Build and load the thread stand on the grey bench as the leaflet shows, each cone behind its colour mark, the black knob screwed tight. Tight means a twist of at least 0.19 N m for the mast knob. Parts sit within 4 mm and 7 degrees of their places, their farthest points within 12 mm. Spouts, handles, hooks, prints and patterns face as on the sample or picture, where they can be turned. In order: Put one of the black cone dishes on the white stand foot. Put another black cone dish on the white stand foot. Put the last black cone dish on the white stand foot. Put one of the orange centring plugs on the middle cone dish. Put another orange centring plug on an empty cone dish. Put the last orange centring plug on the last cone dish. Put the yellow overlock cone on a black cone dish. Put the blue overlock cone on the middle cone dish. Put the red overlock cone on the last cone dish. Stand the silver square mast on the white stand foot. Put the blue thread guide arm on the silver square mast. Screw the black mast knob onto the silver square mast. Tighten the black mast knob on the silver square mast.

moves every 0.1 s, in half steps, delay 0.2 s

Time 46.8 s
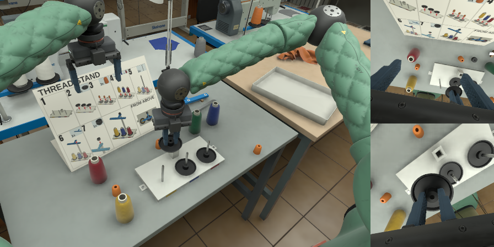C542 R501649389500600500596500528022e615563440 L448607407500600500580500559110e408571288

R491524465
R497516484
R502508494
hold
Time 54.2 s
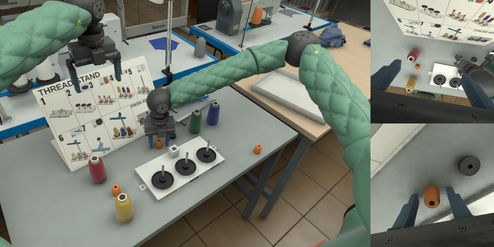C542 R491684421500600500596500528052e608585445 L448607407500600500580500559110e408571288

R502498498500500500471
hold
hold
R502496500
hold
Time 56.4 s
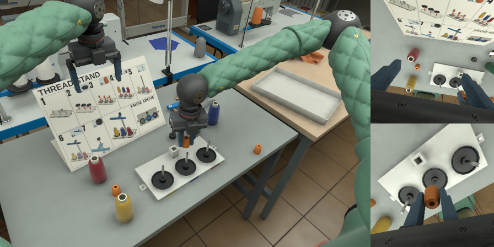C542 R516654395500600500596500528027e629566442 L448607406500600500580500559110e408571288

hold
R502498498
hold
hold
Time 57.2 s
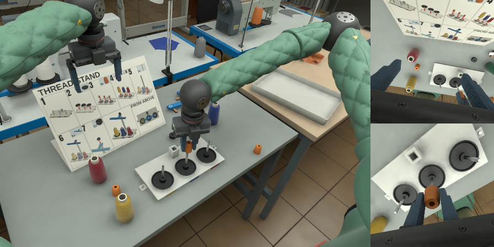C542 R518657394500600500596500528027e629568442 L448607407500600500580500559110e408571288

R500508498
R502510498
R502520498
R502534498e482522505
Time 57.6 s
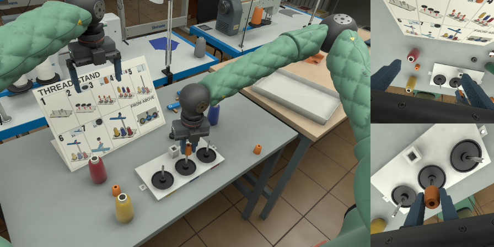C542 R517660394500600500596500528027e628569443 L448607407500600500580500559110e408571288

R502546498e481526507
R502552498e479532508
R502546498
R502534498
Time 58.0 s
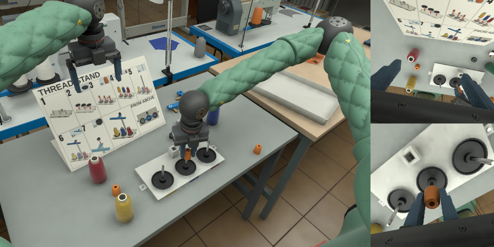C542 R517667394500600500596500528027e626572444 L448607407500600500580500559110e408571288

R502522498
R502514498
hold
hold
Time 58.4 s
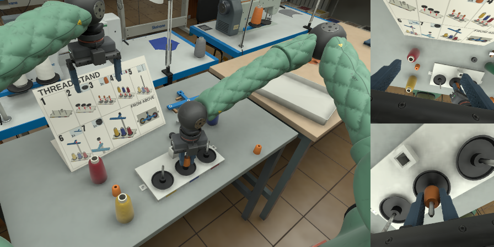C542 R517675394500600500596500528027e624577445 L448607407500600500580500559110e408571288

hold
R502498498500500500525 L502498498500500500460
L502498498500500500460
L502496498500500500460
L502496498500500500460
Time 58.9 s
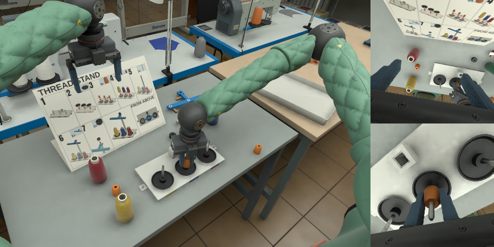C542 R517676394500600500596500528027e624577445 L448607407500600500580500559110e408571288

L502496498500500500478
hold
R500490500 L504502496
R502478498 L505512488
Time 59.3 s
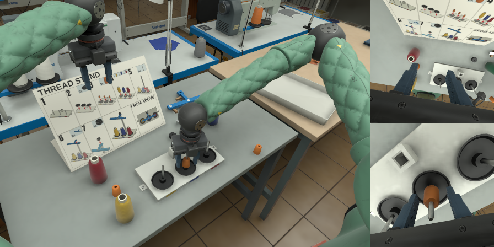C542 R518676394500600500596500528052e624578445 L448607407500600500580500559052e408571288

R506454494500498500500 L508532475
R515428487500494500500e519468493 L513552461
R530422476500492500500e527462490 L516568449
R549440460500492500500e538474493 L520576442
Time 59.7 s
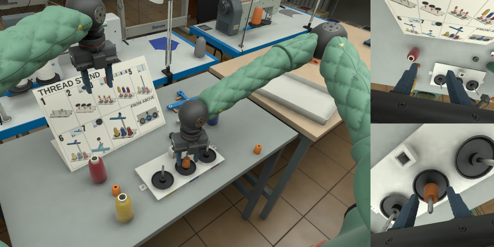C542 R518672393500600499596500529052e626576445 L449610404500600500580500559052e406572286

R571466461500490500500e550492494 L522582440
R588488475500488500500 L520586440
R596500501500490500500 L520582444
R600504527500490498500e614528491 L520584446e484542471
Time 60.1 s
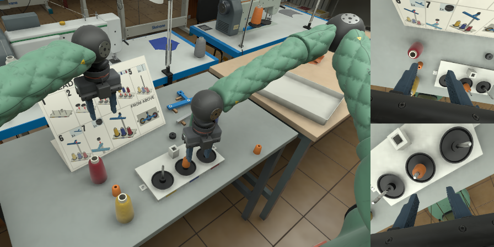C542 R528659387500600500594500535052e635568442 L452627393500600500580500559052e402580278

R600506545500488498500e627534484 L520584444e486538471
R594506555500488500500e631540478 L520584442e490542471
R593506561500490500500e630546470 L518584444e490544473
R589504565500490498500e626546464 L518584448e490544477
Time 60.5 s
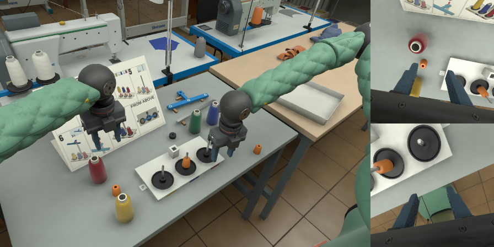C542 R548660391500600500590500543052e660573440 L456645381500600500580500559052e398588269

R585506566502488498500e615548459 L515574457e491540485
R585508568502488500500e611550454 L511564465e497536486
R585510568502488500500e602548448 L506546477
R581514564500490498500 L505530486
